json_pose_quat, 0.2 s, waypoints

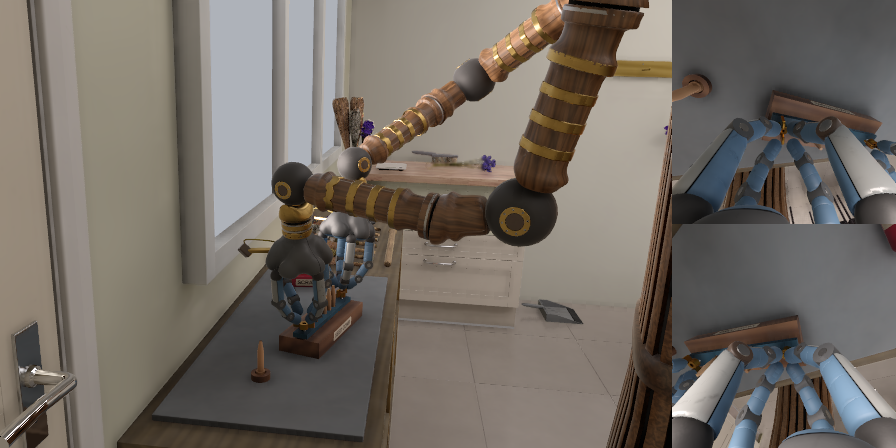R 616 -78 97, -1 19 -98, -83 -54 -10, 14, tips 0 -17 178, 15 0 176, 2 17 177, -14 -1 176. L 606 133 98, 1 -19 -98, 91 -41 8, 19, tips 0 20 179, 19 0 179, -1 -19 178, -19 0 179. Base. Camera 68 1138 568, 41 -88 -24, -90 -43 3
{"right": {"position": [0.616, -0.078, 0.097], "rotation": [0.083, -0.877, 0.471, 0.048], "gripper": 0.014, "thumb": [0.000, -0.017, 0.178], "index": [0.015, 0.000, 0.176], "middle": [0.002, 0.017, 0.177], "ring": [-0.014, -0.001, 0.176]}, "left": {"position": [0.606, 0.133, 0.098], "rotation": [0.081, 0.838, 0.538, -0.048], "gripper": 0.019, "thumb": [0.000, 0.020, 0.179], "index": [0.019, 0.000, 0.179], "middle": [-0.001, -0.019, 0.178], "ring": [-0.019, 0.000, 0.179]}, "base": [0.000, 0.000, 0.000]}

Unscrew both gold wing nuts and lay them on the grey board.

{"right": {"position": [0.615, -0.079, 0.109], "rotation": [0.076, -0.801, 0.590, 0.059], "gripper": 0.017, "thumb": [0.000, -0.019, 0.179], "index": [0.018, 0.000, 0.178], "middle": [0.000, 0.019, 0.178], "ring": [-0.019, 0.000, 0.178]}, "left": {"position": [0.606, 0.133, 0.110], "rotation": [0.087, 0.906, 0.413, -0.037], "thumb": [0.000, 0.019, 0.179], "ring": [-0.020, 0.000, 0.179]}}
